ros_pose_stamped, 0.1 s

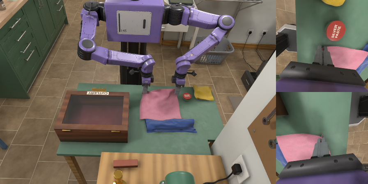R 360 83 34, 13 0 -99, -99 -2 -13, 3. L 360 286 35, 13 0 -99, 99 1 13, 6. Base. Camera 1200 9 931, -68 2 -73, -1 100 4
right_pose: {position: {x: 0.3604, y: 0.0829, z: 0.0345}, orientation: {x: -0.711, y: 0.700, z: -0.047, w: 0.047}}
right_gripper: {position: 0.0027}
left_pose: {position: {x: 0.3597, y: 0.2856, z: 0.0349}, orientation: {x: 0.701, y: 0.710, z: 0.046, w: 0.049}}
left_gripper: {position: 0.0065}
base: {forward: 0.0000, left: 0.0000, turn_left: 0.000}

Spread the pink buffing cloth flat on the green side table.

right_pose: {position: {x: 0.3355, y: 0.0827, z: 0.0240}, orientation: {x: -0.712, y: 0.701, z: -0.027, w: 0.027}}
right_gripper: {position: 0.0038}
left_pose: {position: {x: 0.3346, y: 0.2848, z: 0.0243}, orientation: {x: 0.702, y: 0.711, z: 0.026, w: 0.029}}
left_gripper: {position: 0.0066}
